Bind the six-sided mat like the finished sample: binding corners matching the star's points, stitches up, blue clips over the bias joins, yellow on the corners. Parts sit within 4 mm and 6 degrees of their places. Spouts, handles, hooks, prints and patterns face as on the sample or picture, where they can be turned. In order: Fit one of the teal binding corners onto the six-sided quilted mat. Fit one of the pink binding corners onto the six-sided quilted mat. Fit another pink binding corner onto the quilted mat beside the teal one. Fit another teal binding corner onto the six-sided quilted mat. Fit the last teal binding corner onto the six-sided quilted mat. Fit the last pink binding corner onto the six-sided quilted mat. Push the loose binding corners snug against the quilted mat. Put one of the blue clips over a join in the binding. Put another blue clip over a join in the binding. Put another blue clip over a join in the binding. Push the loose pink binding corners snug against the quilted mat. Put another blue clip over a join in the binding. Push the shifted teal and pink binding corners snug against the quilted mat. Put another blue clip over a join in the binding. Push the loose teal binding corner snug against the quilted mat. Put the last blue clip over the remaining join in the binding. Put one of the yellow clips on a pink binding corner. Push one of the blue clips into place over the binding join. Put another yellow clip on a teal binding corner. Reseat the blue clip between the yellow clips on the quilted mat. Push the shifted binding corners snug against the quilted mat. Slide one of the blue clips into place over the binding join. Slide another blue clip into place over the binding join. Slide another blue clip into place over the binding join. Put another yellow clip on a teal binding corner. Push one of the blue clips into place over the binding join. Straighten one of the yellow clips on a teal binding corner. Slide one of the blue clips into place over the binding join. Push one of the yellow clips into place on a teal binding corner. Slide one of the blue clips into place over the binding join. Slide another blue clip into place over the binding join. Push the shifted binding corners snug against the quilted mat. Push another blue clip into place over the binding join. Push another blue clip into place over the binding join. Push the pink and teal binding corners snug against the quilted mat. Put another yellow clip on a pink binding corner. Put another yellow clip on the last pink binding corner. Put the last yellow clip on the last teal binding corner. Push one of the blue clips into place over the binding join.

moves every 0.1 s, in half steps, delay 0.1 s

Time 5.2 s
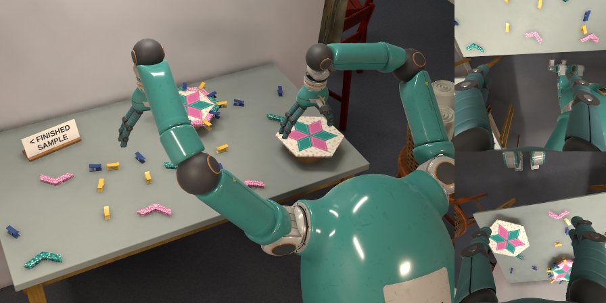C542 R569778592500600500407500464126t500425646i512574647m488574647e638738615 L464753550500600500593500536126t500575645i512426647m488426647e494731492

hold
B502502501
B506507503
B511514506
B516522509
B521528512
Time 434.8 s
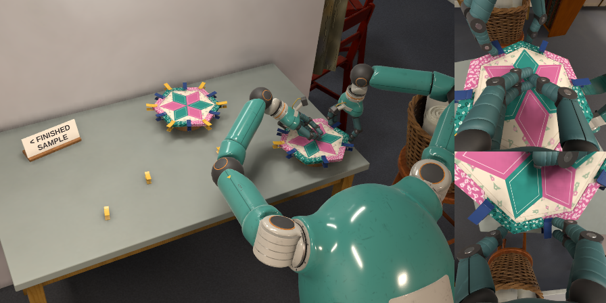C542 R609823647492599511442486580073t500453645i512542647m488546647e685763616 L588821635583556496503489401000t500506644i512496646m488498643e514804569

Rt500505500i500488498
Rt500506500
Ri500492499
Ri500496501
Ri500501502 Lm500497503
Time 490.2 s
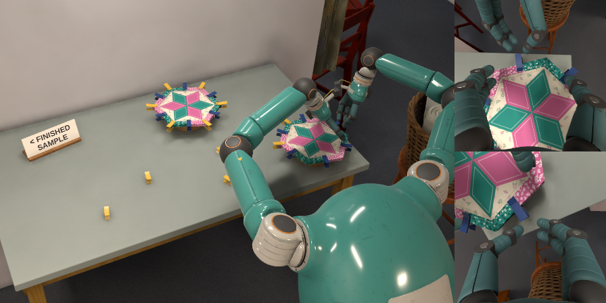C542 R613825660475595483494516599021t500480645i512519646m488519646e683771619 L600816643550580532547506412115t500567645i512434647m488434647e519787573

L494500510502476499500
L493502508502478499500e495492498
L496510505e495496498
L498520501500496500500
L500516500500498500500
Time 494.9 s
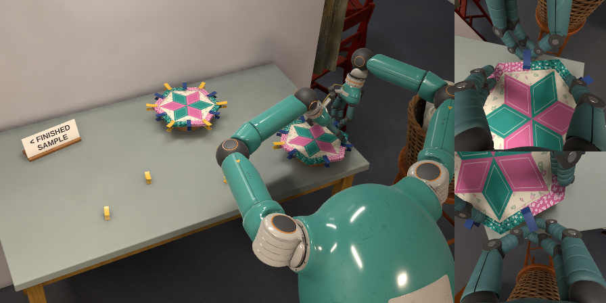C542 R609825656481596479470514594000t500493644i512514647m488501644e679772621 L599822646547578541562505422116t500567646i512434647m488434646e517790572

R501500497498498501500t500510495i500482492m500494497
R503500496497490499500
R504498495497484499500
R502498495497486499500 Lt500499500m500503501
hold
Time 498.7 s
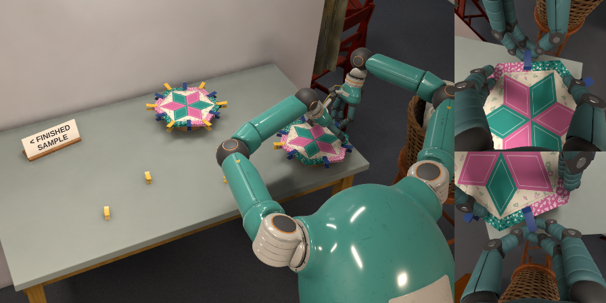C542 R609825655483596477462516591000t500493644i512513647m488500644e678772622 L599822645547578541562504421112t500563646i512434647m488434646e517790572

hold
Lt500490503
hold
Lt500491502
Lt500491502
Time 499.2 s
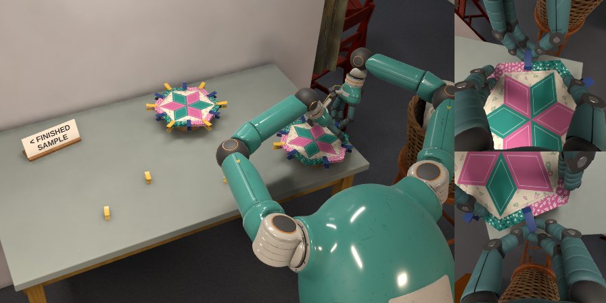C542 R609825655483596477462516591000t500492644i512513647m488500644e678772622 L599822645547578541562504421112t500564646i512434647m488435647e517790572

R500498500500498500500 Lt500492502
R498498501500492500500t500509496i500480490
R499498503499490498500 Lt500492502
Lt500493502
R498498501 Lm500508502
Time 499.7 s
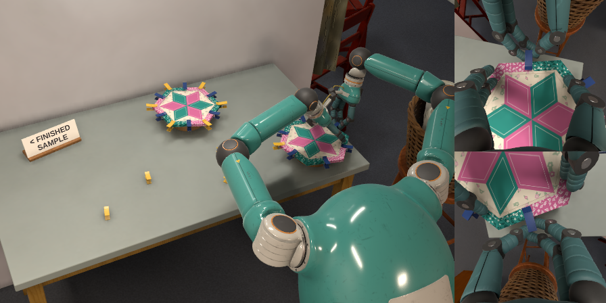C542 R609825655485596476458516589000t500492645i512513647m488500644e676772622 L599822645547578541562504421113t500565646i512434647m488436647e517790572

R498498501500498500500 Lt500493502
Lm500507502
hold
Lt500494501m500506501
hold
Lm500505501
hold
Lm500504501
Lt500494502
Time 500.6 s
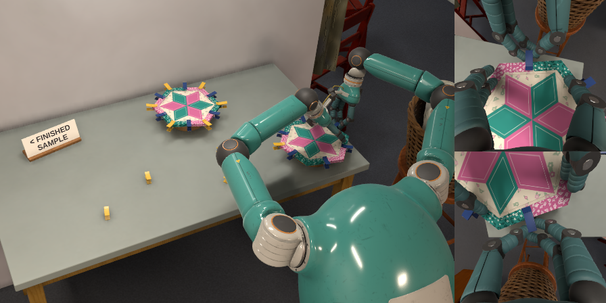C542 R609825655485596476457516589000t500492645i512513647m488500644e676772622 L599822645546578541562504422113t500566646i512434647m488436647e517790572

Lt500495502
Lm500503501
hold
Lt500495501m500502501
hold
hold
Lt500496501m500501501
hold
hold
Lt500497501
Lm500501500
Lm500500501
Lm500499500
Lt500497501
hold
Lt500498501
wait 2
Lt500498501m500499499
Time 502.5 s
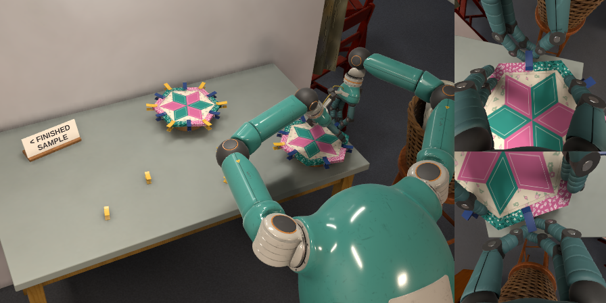C542 R609825655485596476457516589000t500492645i512513647m488500644e676772622 L599822645547578541562505422114t500566646i512434647m488436647e517790572

Lm500498499
Rt500509497i500479490
Lt500498501
hold
hold
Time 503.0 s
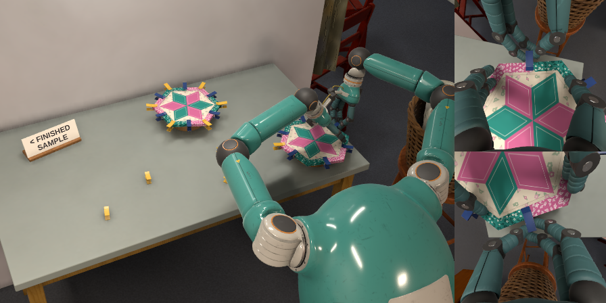C542 R609825655485596476457516589000t500492645i512512647m488500643e676772622 L599822645547578541562504422115t500567646i512434647m488434646e517790572

Rt500506497i500487494m500496498
Rt500502499i500497499m500499500
Rt500499500i500501500m500501500 Lm500499501
R499500503t500498500i500503500m500503500
Rt500496500i500503500m500504500
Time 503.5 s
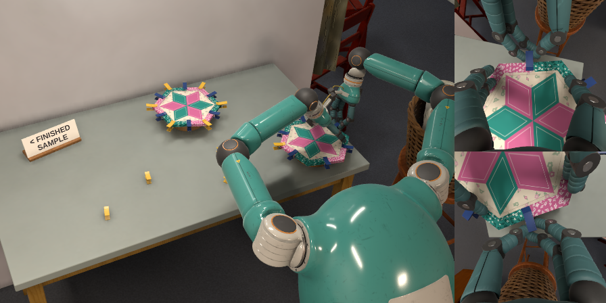C542 R609825655485596476457516589001t500490646i512515647m488501644e676772622 L599822645547578541562504422116t500567646i512434647m488433646e517790572

Rt500494499i500505499m500508500
Rt500490499i500508499m500514502 Lm500502501
Rt500492499i500506499m500513502 Lm500503501
Rt500495500i500502500m500510502
Ri500498500m500506501 Lt500499500m500504501
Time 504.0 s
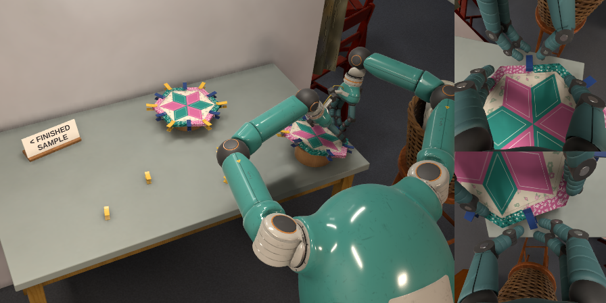C542 R609825655485596476457516589021t500480645i512522646m488515646e676772622 L600822646546578542562506421116t500566646i512434647m488431646e517790572

Rt500500501i500497500 Lm500505501
Rm500502501
Lm500506501
hold
R502500504 L492514498m500506501
R507500510 L492488498m500507501
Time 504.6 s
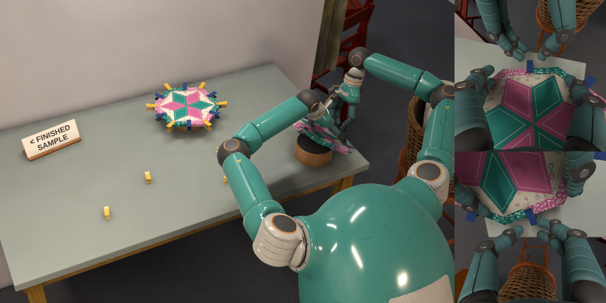C542 R609825655485596476457516589022t500480646i512519646m488518647e676772622 L600823646546578542562506422116t500567645i512434647m488432646e517790573

R515498515 L493464499m500507502
R523492522 L496454500
R526490522 L500464500t500501500m500498500
R517494514 L500482500m500496499
R505500504
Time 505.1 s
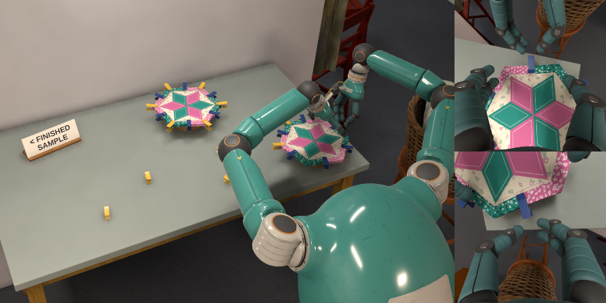C542 R614823660485596476457516589022t500480646i512519646m488518647e677772622 L599815645544580541562506422113t500566646i512434647m488438647e518785573

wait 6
R500502500
hold
R500498500t500495500i500506500m500506500 L499500498499500498500t500493500i500506500m500506500
R503488501t500486500i500514500m500514500 L493500492495496496500t500487500i500512500m500512500e488498495
R505476504t500478500i500522500m500522500 L487498484493494495500i500512500m500512500e480494493
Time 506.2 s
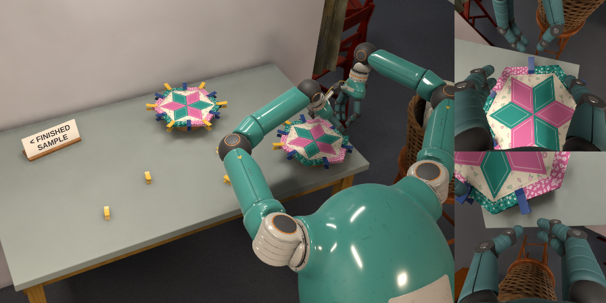C542 R614823660485596476457516589023t500479646i512519646m488519647e677772622 L599815645545579541562506422113t500566646i512435647m488436646e518785573

R506468506t500474500i500526500m500527500e498484496 L481496478491492496500t500492500i500512500m500512500
R505466504501500502500t500472500i500528500m500529500 L476496477490490499500t500496500i500512500m500512500
R499464498500498504500t500479499i500522500m500522499 L475494475488490499500t500496500i500512500m500512500
R493472492498498505500m500513499 L475496475489490501500t500495500i500512500m500512500
R482480484498496505500 L475494475489488501500t500493500i500512500m500512500
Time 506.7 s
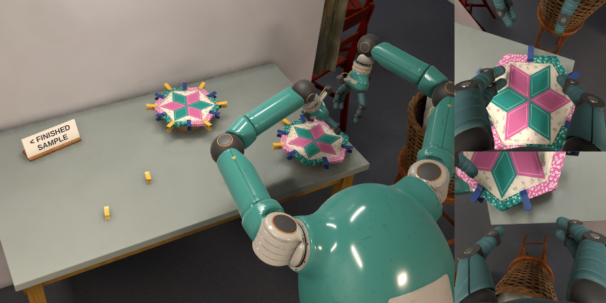C542 R614815660483596476456515589096t500443646i512556647m488556647e677769621 L593813639543582538569497427079t500552646i512456647m488456646e511783570

R477490478498494508500t500498500 L475494475489488501500t500491500i500512500m500512500
R474496473499494510500 L475496475489490501500t500491500i500512500m500512500
R474500473499496510500 L475498475489490501500t500491500i500512500m500512500
R471500472499494510500 L475498475489488501500t500489500i500512500m500512500
R472502474499494510500 L473500476491488500500t500488500i500511500m500511500
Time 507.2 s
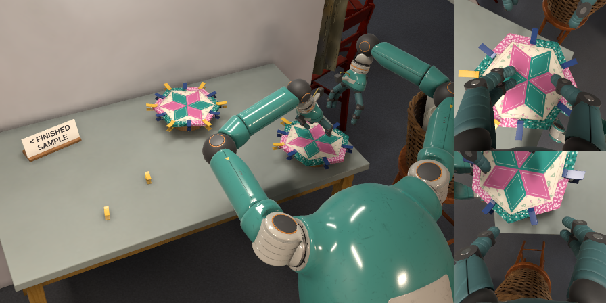C542 R609812655478594474452513587103t500439646i512559647m488559646e678769621 L587812633539585534575492434054t500542646i512471647m488471647e507782568

R472502474497494511500 L475500475491488500500t500488500i500505500m500505500
R471500472497494511500 L475500475489488501500t500487500i500504500m500504500
R471500472499494510500 L475500475489490501500t500496500
R473500471499496510500e505498497 L475500475489490501500t500492497i500509498m500508498
R474500473499496510500e504498498 L475500475489488501500t500495500i500501500m500501500
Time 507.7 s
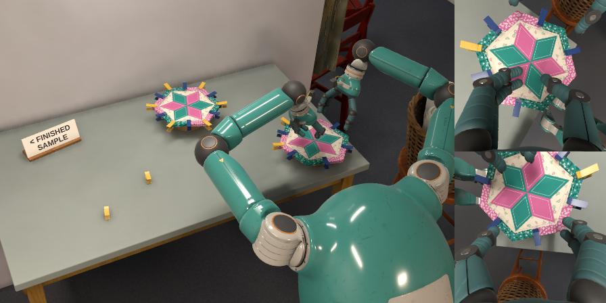C542 R600812646470591471445509583103t500439646i512559647m488559646e679770621 L579812626534589530582487445027t500525646i512481647m488481647e500781564

R472500474499494510500e502500499 L475500475492488502500t500491497i500505498m500505498
R472502474499494510500 L474500473492488502500t500501501i500497501m500497501
R472502474499496510500 L472500474490488503500t500500501
R473502471499496510500 L475500475489488501500
R471500472499494512500 L475500475492488502500
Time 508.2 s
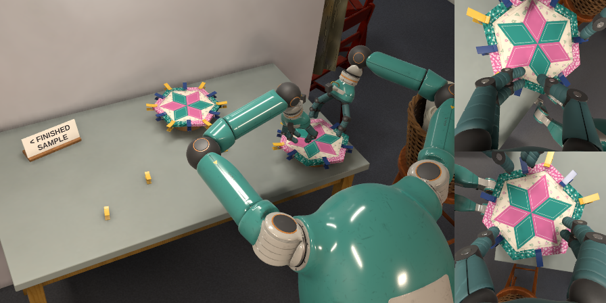C542 R593813640464588469441505581103t500439646i512559647m488559646e679770621 L572812619530592527588485455020t500520645i512483646m488483646e496779561

R472500474499494512500 L475500475492488502500t500499500
R472500474499496510500 L473500476490488503500e482488484
R473500471499496510500 L475502475490488503500
R471500472499494512500 L475502475492488502500
R471500472501494511500 L478506476492488502500
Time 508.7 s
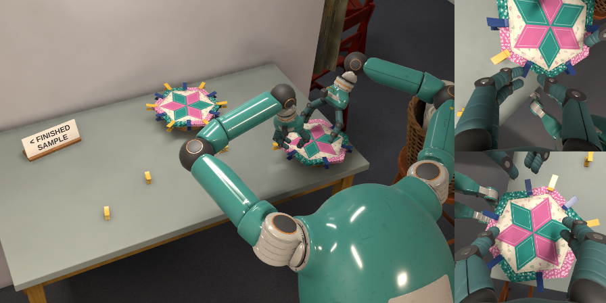C542 R585812632457583466437499578103t500439646i512559647m488559646e678773622 L565813612525594522593483467021t500520646i512482647m488482647e491777556

R472502474500496509500e498500501 L479514482492490502500
R475504475499496510500e496502502 L487526489495494503500
R476510477499496510500e498502501 L493534495498496501500
R481520481499496507500e499512503 L499540498
R487524489501498506500e501512502 L500538500
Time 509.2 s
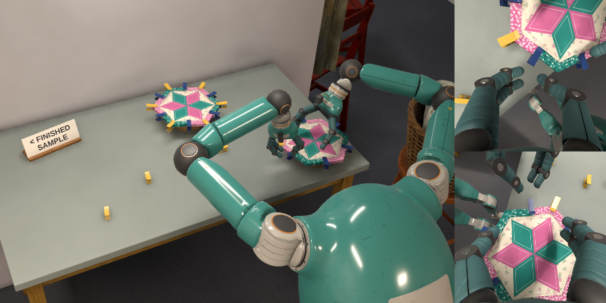C542 R578814625451579464434493575103t500439646i512559647m488559646e677774622 L561819608522595520595483475021t500520646i512482647m488482647e488780554

R495528496 L503532501
R500524500 L503524501
R500512500 L501512502
hold
hold
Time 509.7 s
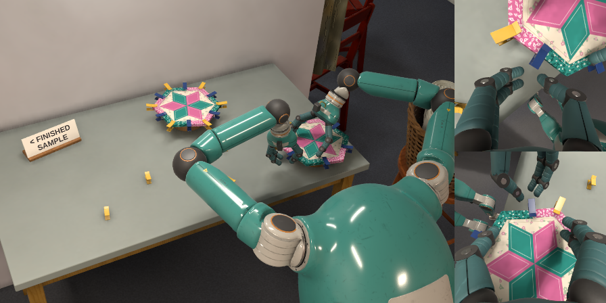C542 R576819624449578464434492575103t500439646i512559647m488559646e678776622 L561825609522595520595483475021t500520646i512482647m488482647e488783555

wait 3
L500498500
hold
hold
R499504498 L505500509500496500500
R496506497 L511500517501494502500
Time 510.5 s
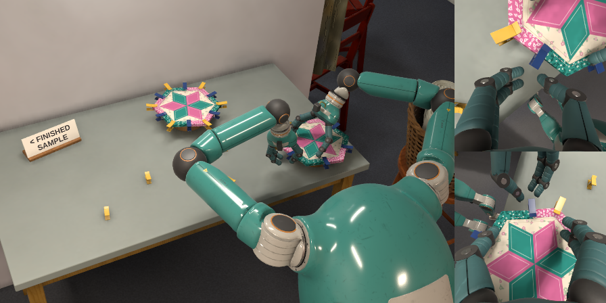C542 R576819624450578464434492575103t500439646i512559647m488559646e678776622 L561825609522595520596483476021t500520646i512482647m488482647e488783555

R496506497 L515500519
L515500515
L509500509
hold
hold
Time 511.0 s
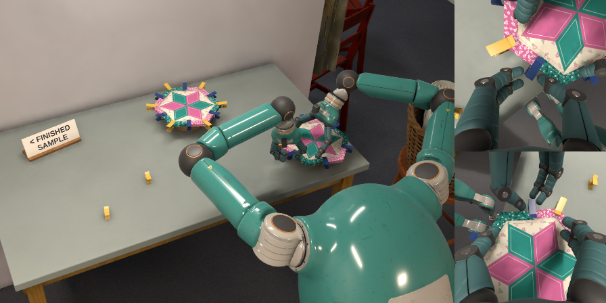C542 R576820624450578464434492575103t500439646i512559647m488559646e677776623 L564825612521596521596484477021t500520646i512482647m488482647e492783558

hold
hold
Lt500495500i500505500m500505500
L500502500
Lt500495500i500505500m500505500
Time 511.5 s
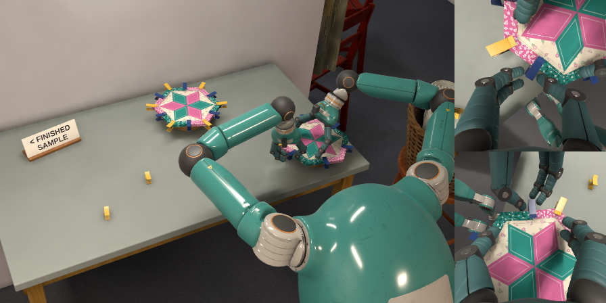C542 R576820624450578464434492575103t500439646i512559647m488559646e677776623 L564825612521596521596484477017t500518646i512483647m488483647e492783558

L501500502t500495500i500506500m500505500
L504500503t500495500i500505500m500505500
L505500504t500495500i500506500m500505500
L506500506t500499500i500501500m500505500
L506500506t500501500i500500499m500505500
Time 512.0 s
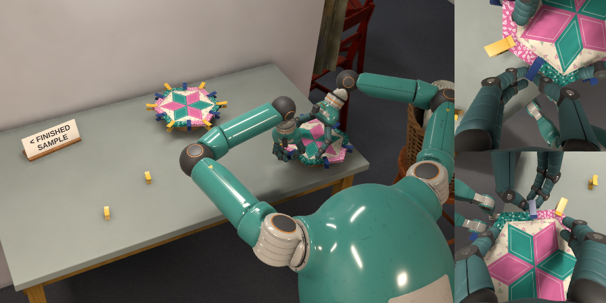C542 R576820624450578464434492575103t500439646i512559647m488559646e677776623 L565825613521596521596484477004t500511646i512489648m488491647e493783559

L505500504t500498499i500503498m500501499
L503500501499502498500t500493497i500507497m500503498
Lt500490496i500509497m500504497
L500498500500500500500t500493498i500508498m500503499
hold
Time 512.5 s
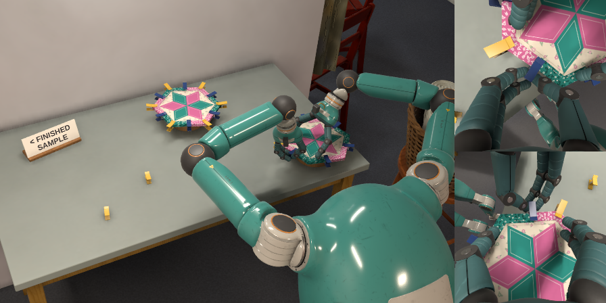C542 R576820624450578464434492575103t500439646i512559647m488559646e677776623 L566825614521596520596484477000t500509645i512490647m488496645e493783559

L500500500i500509497
R500502500 Lt500494497i500510496
R501520502 Lm500502499
R501538502 Li500510496
R501532502 Lt500492497i500511496m500502499
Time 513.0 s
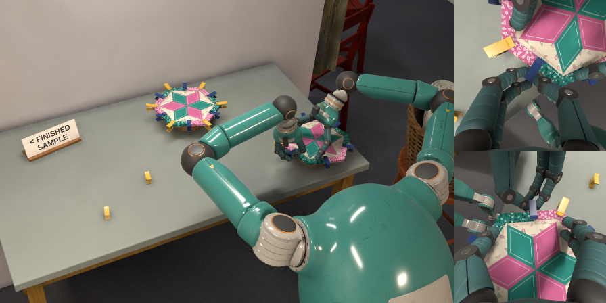C542 R576822624449578464434492575103t500439645i512559647m488559646e677776623 L566825614521596520596484477000t500509645i512489648m488497645e493783559

R503530501 Lt500490496i500513495m500502499
Lt500489495i500514494m500503499
Rt500502501m500501501 Lt500488494i500515493m500504498
Lt500488494i500516492m500504498
Rm500502501 Lm500504498
